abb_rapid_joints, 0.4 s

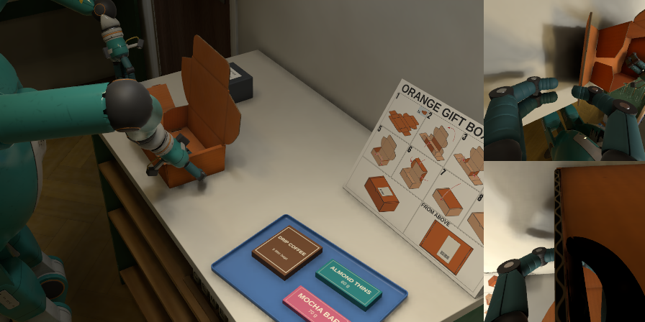R joints 105 49 -117 116 35 -49 19, 509 -105 19, 59 14 -79, -20 98 2, 4, tips 0 -11 127, 12 11 128, -12 11 130. L joints 61 94 -65 114 -61 48 -58, 407 276 80, 14 -54 -83, 13 -82 55, 18, tips 0 19 130, 12 -16 130, -12 -17 131. Torso joints 479. Base. Camera 239 -1287 947, 25 76 -60, 95 -32 -1
T_ROB_R: MoveAbsJ [104.6,49.3,-116.8,116.0,35.2,-49.4,18.6], vmax, fine, tool0;
T_ROB_R: g_MoveTo 4.3;
T_ROB_R: Set_thumb [0.0,-10.5,126.8];
T_ROB_R: Set_index [11.5,11.2,128.0];
T_ROB_R: Set_middle [-11.5,10.5,130.2];
T_ROB_L: MoveAbsJ [60.7,93.7,-65.5,114.4,-61.1,47.5,-58.2], vmax, fine, tool0;
T_ROB_L: g_MoveTo 18.1;
T_ROB_L: Set_thumb [0.0,18.5,129.7];
T_ROB_L: Set_index [11.5,-16.5,130.3];
T_ROB_L: Set_middle [-11.5,-16.8,130.9];
Set_torso [478.6];
Set_base [0.0,0.0,0.0];

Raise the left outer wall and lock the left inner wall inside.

T_ROB_R: MoveAbsJ [104.3,49.3,-116.8,115.9,34.9,-49.4,18.8], vmax, fine, tool0;
T_ROB_R: g_MoveTo 0.0;
T_ROB_R: Set_thumb [0.0,4.5,117.7];
T_ROB_R: Set_index [11.5,-0.7,121.9];
T_ROB_R: Set_middle [-11.5,-8.4,119.1];
T_ROB_L: MoveAbsJ [55.0,87.9,-68.3,110.3,-54.1,38.2,-70.7], vmax, fine, tool0;
T_ROB_L: Set_thumb [0.0,18.9,129.7];
T_ROB_L: Set_index [11.5,-16.3,130.1];
T_ROB_L: Set_middle [-11.5,-17.6,130.9];
Set_torso [477.8];
